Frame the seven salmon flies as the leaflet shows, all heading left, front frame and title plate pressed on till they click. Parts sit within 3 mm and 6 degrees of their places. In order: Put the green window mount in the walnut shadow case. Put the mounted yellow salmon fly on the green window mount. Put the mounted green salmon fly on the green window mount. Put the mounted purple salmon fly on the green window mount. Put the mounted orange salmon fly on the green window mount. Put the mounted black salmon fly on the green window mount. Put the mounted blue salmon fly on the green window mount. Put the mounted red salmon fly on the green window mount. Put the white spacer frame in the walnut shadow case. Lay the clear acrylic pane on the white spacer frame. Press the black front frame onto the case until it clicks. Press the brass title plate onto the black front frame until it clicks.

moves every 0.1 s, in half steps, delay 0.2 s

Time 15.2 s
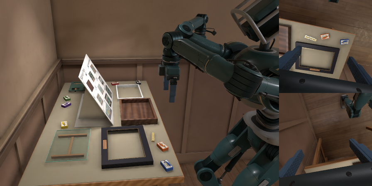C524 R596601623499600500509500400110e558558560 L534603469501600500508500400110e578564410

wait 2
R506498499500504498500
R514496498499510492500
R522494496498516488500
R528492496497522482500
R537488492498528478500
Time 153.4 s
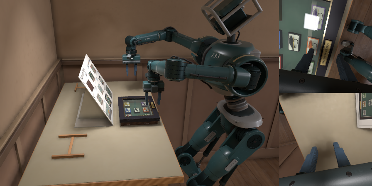C524 R491635621502600501401502487043e554576661 L525652551501600500599499510059e540578479

L586462466
L595468460500500500500
L597470460
L593474461
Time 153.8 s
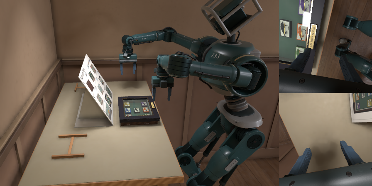C524 R487635625502600501401502487070e553576660 L538643545501600500599499510070e542571472

L586476466
L569482473e513476482
L546488482500500500500
L523494490
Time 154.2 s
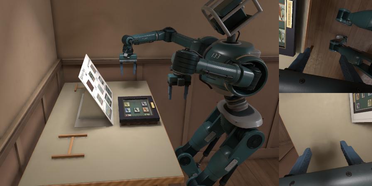C524 R487635625501600501401502487070e553576660 L558637537500600500599500510070e546566464

hold
hold
hold
hold
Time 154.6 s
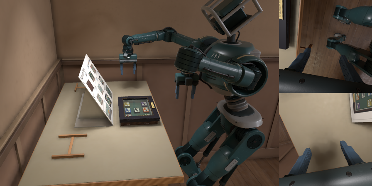C524 R487635625501600501401502487070e553576660 L564635534500600501599500510070e548563462

hold
hold
hold
hold
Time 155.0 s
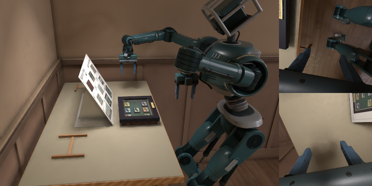C524 R487635625501600501401502487070e553576660 L564635534500600500599500510070e548563462

hold
hold
hold
hold
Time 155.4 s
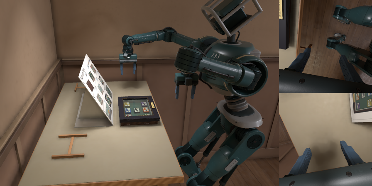C524 R487635625501600501401502487070e553576660 L564635534500600500599500510070e548563462

done
